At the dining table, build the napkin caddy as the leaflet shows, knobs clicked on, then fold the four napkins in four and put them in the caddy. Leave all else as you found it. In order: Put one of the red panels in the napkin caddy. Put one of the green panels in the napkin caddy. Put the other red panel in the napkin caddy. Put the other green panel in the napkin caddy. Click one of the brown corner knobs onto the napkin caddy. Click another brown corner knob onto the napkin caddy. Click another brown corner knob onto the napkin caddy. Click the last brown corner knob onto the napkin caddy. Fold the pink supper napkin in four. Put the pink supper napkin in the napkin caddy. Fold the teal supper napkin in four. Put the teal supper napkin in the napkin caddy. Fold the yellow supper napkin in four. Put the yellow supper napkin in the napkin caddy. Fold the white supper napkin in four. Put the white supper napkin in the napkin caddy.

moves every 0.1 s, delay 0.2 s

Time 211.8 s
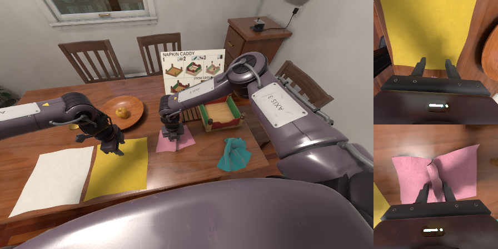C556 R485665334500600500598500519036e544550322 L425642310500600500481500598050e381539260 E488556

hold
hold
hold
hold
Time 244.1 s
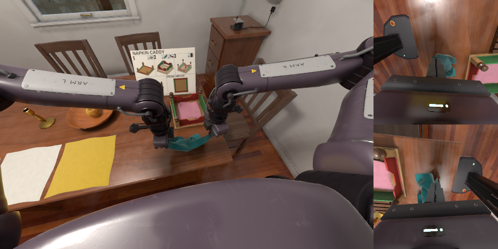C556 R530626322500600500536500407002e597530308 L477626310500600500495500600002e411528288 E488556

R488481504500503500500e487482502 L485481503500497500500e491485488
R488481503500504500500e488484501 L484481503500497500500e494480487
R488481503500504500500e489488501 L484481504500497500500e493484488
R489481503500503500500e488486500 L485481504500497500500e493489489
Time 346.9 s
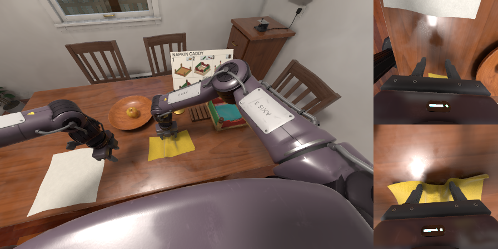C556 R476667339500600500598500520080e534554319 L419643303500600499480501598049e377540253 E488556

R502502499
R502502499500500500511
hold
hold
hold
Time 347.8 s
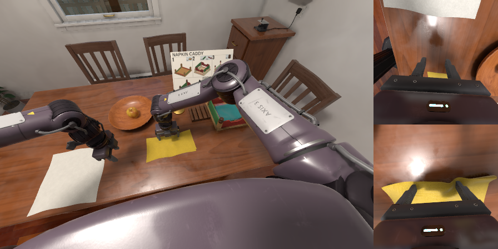C556 R476667339500600500598500520101e534554320 L419643303500600499480501598049e377540253 E488556

R502502499500500500509
hold
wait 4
R501497499
R501494499500500500490
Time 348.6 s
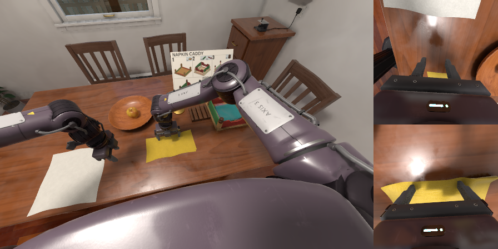C556 R476667339500600500598500520109e534554320 L419643303500600499480501598049e377540253 E488556

R501493499
R502493499
R502495499 L501499499
hold
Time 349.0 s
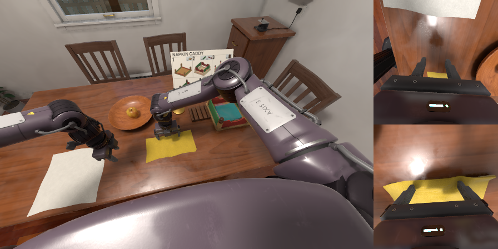C556 R476665339500600500598500520107e535552320 L419642303500600499480501598049e377540252 E488556

hold
R501499499500500501479
hold
R501498499500500500500
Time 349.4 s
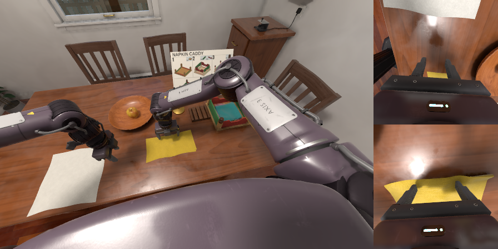C556 R476664339499600500598500520086e535552320 L419643303500600499480501598049e377540252 E488556

hold
hold
R501500500500500500482
hold
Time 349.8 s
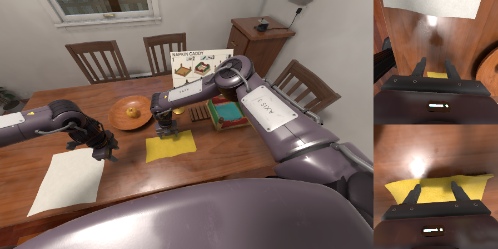C556 R476664339500600500598500520078e535552320 L419643303500600499480501598049e377540252 E488556

R501500499
hold
R501500499500500500496
R501501499
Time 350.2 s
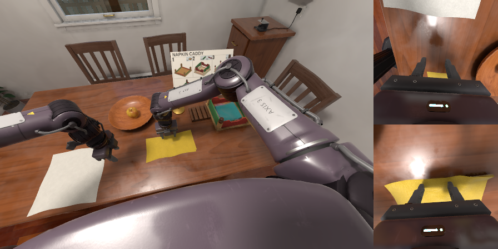C556 R476664339500600500598500520060e535552320 L419643303500600499480501598049e377540252 E488556

R502502499
R502503499
R501504499
hold
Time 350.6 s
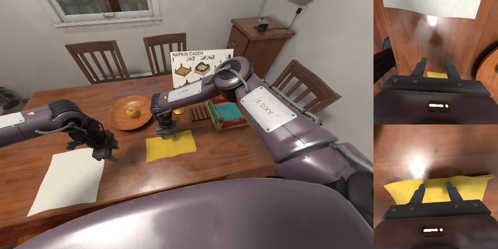C556 R476665339500600500598500520056e535552320 L419643303500600499480501598049e377540252 E488556

hold
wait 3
R502499500
hold
hold
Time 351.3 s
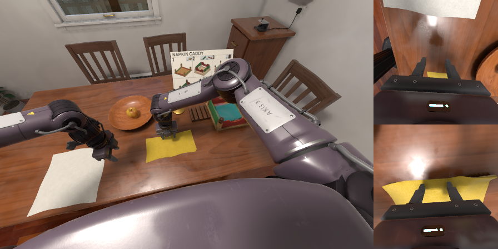C556 R476666339500600500598500520056e535553320 L419643303500600499480501598049e377540252 E488556

hold
hold
R501501499
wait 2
R501500500
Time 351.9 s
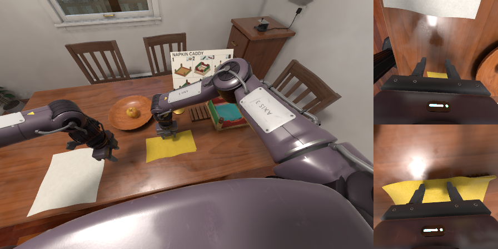C556 R476666339500600500598500520056e534553320 L419643303500600499480501598049e377540252 E488556

R501501500
R501501499
hold
R501500499
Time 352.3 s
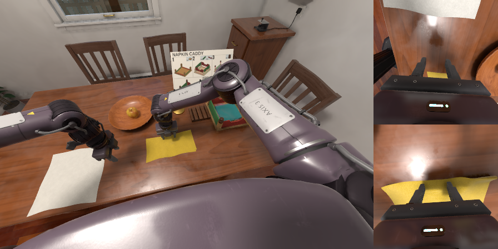C556 R476667339500600500598500520056e534554319 L419643303500600499480501598049e377540252 E488556

R501501499
R501501499500500500490
R501502499500500500490
R501502499500500501490
hold
R501501499
